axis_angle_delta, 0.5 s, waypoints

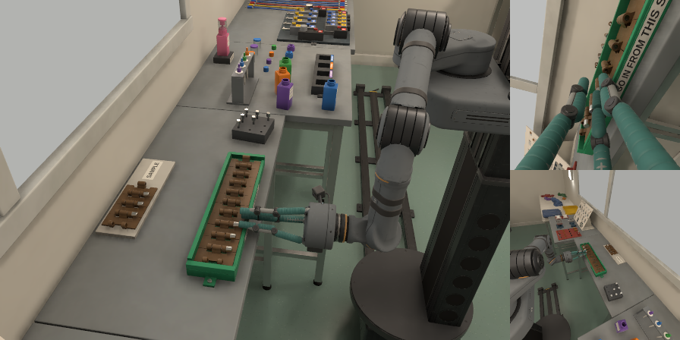R 533 414 43, 100 2 0, 2 -87 -49, 19. Base. Camera 380 1145 721, 14 -79 -59, -98 -18 0

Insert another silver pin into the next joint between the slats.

position: 0.8 -4.4 2.9; rotation: -0.22 0.27 -0.94 16.5
base: 0.0 0.0 0.0
